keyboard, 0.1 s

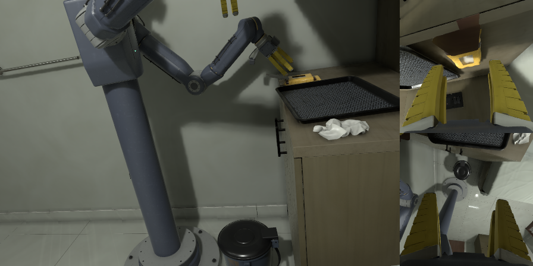R 93 24 987, 0 100 0, -9 0 -100, 110. L 338 282 1262, 61 78 -10, 28 -10 96, 90. Camera 1252, -7 37 92, 98 18 0

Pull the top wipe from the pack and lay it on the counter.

L> d3 r2 s1 i1 e4 x9
